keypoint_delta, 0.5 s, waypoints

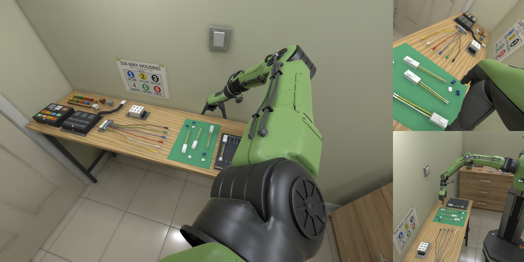R 85 565 618, 0 100 -1, -97 0 24, 72, tips 15 -12 123, 16 104 124, 6 45 82, -10 41 78. Head -55 48. Camera 1500, 0 74 67, 100 0 0

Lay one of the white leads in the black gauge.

R498498502485500504515500496t500512501i500490500m500498493r500499488 E503498
